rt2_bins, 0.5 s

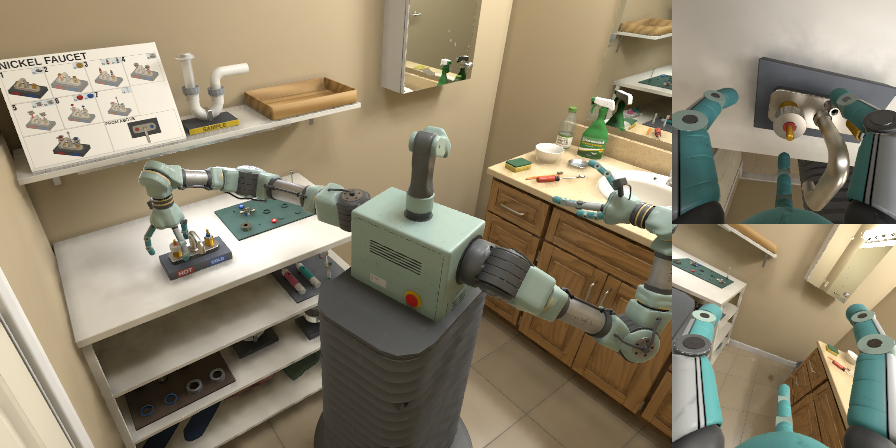R 397 -249 293, 29 95 -9, 95 -30 -4, 142, tips 0 -82 147, 71 41 147, -71 41 147. L -295 643 79, 0 0 -100, 89 45 0, 113, tips 0 65 147, 56 -32 147, -56 -32 147. Base. Camera -793 -466 861, 63 56 -54, 66 -75 -1

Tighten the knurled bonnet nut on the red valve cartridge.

0 128 128 128 128 128 128 0 128 128 128 128 128 128 128 128 128 122 124 130 128 128 128 49 128 128 128 128 128 128 128 128 128 128 128 128
